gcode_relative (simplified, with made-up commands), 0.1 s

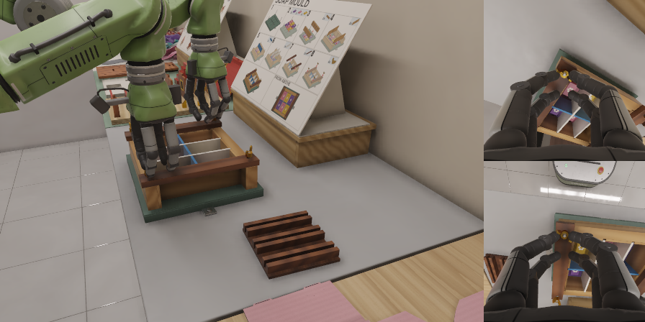R 432 -108 103, 0 0 -100, -13 99 0, 13, tips 19 -15 147, 18 14 147, -18 14 146, -18 -14 146. L 592 102 102, 0 0 -100, 47 -88 0, 13, tips 18 14 147, 18 -15 146, -18 -14 147, -18 14 147. Base. Camera 351 -714 407, 33 83 -45, 93 -37 -1

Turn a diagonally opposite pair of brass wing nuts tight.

T1 G91 G1 X-2.0 Y3.9 Z3.8 A0.0 B0.0 C12.5 S11.7
T2 G91 G1 X3.0 Y-1.8 Z3.4 A-0.1 B0.1 C12.9 S10.3
